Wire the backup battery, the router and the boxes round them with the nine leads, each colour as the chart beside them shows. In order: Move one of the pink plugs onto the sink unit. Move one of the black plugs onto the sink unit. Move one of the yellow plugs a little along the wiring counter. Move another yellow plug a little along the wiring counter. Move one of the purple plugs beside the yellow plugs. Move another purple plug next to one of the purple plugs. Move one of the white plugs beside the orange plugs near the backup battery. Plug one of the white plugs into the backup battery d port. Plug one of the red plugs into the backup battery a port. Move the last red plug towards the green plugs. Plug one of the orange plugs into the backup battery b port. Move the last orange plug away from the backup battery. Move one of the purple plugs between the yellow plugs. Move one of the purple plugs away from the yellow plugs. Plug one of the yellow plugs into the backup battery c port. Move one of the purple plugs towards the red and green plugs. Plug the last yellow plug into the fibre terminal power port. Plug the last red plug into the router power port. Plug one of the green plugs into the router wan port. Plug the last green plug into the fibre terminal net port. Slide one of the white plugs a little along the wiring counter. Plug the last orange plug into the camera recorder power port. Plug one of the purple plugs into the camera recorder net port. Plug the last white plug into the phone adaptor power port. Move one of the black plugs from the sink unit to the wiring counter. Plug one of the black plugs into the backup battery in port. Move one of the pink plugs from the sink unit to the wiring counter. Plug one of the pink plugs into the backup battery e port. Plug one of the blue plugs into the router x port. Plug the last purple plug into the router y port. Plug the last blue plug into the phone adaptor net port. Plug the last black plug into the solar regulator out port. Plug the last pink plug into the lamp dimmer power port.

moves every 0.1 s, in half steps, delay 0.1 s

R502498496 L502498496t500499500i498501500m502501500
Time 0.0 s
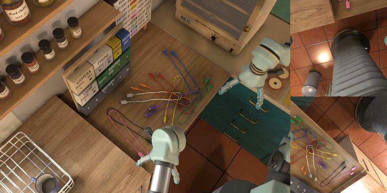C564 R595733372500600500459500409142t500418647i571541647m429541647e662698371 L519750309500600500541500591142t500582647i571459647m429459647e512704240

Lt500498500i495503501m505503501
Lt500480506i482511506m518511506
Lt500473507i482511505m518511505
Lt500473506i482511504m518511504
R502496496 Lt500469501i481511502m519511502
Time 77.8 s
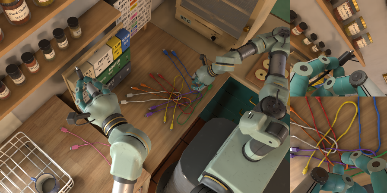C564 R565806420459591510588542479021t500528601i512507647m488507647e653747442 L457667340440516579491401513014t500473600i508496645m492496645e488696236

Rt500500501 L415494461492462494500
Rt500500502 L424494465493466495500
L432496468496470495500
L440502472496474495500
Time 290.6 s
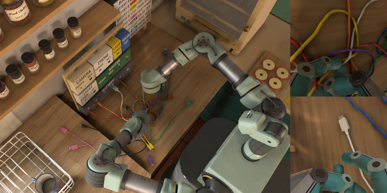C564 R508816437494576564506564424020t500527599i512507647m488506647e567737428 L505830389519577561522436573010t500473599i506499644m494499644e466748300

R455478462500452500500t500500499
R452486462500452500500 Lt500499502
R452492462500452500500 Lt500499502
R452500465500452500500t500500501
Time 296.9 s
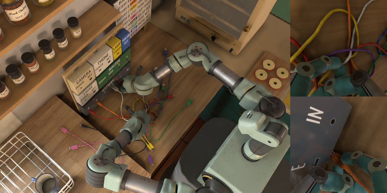C564 R479830432456577547552564443021t500528602i511507646m487505646e564752425 L505831389519577561522436573011t500472601i507499645m494500644e466748300

R526470478
R527458482500504500500 Lt500500498
R537454498500512500500
R547452515500522500500 Lt500501498
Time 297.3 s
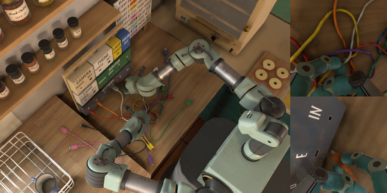C564 R483825429457577548551564442021t500528602i511507646m487505646e565747427 L505831389519577561522436573011t500472600i507499645m494499644e466748300

R563462538500534500500
R573470553500544500500
R582484567500550500500
R580492574500552500500e523486515 Lt500500501
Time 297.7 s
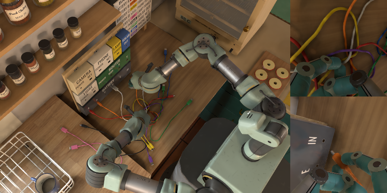C564 R494820436468577556538564433021t500528602i511507646m487505646e570742430 L505831389519577561522436573011t500472600i507499645m494499644e466748300

R575504580500552500500e519498513 Lt500499502
R571512584500552500500
R562518589502552499500
R555526590500550497500 Lt500500499
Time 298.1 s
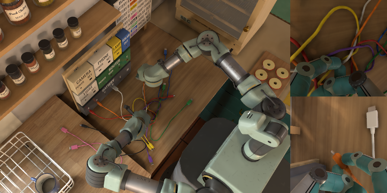C564 R505821450485577562517564425021t500528602i511508646m487505646e574742433 L505831389519577561522436573011t500472602i507499645m494500644e466748300

R544530583500546497500 Lt500501498
R535530573500538500500 L503504497
R524528556500528500500
R515526540501518502500
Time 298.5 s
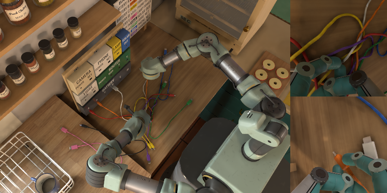C564 R512826462500577564500564423022t500528602i511509646m487506647e574747433 L505831389519577561522436573011t500472600i507500645m494500644e466749300

R506522523
R505516512 Lt500500501
R502508506 Lt500499502
R501504502500500500500 Lt500499502
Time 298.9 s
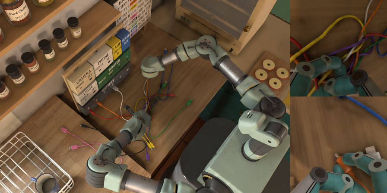C564 R512830465502577564497564423022t500528602i511509646m488506646e573750433 L505831389519577561522436573011t500472601i507500645m495500644e466749300

hold
Lt500500498
hold
Lt500501498
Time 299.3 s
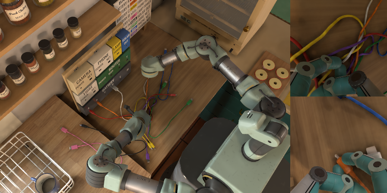C564 R512830465503577564496564423021t500528602i511508646m488506646e573751432 L505831389519577562522436573011t500472600i507500645m495500644e466749300

L503504497
Rt500500498i508504499m493504499
Lt500500501
Rt500500499m493504499
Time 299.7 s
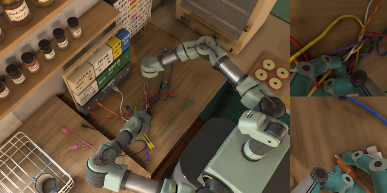C564 R512830466503577564497564423026t500528601i514509644m484508645e573751432 L505831389519577562522436573011t500472600i507500644m495501644e466749300

Ri508506499m493504500 Lt500499502
Rt500500501i510508501m498501501 Lt500499502
Rt500500502i507507502m499501502 L503502497
Ri502505504m501500503 Lt500501498
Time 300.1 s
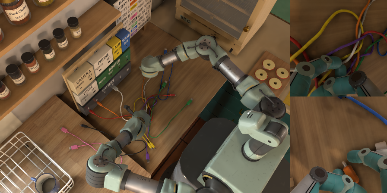C564 R512830466503577564497564423034t500528601i521512643m481510645e573751432 L505831389519577561522436573011t500471602i507500644m495501644e466749300

Ri494501502m503500502
Ri490500501m503501502 Lt500501498
Ri490500501
Ri490500501m501503500
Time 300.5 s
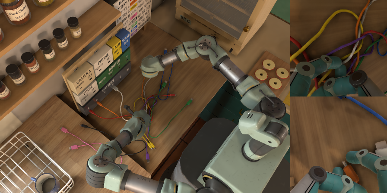C564 R512830465503577564497564423027t500528602i514511645m483508647e573750432 L505831389519577561522436573011t500472600i507500645m495500644e466749300

Ri496500502m499505499 L503504497
Lt500500501
L503502497t500499502
R502498499i510500499m496501501 Lt500499502
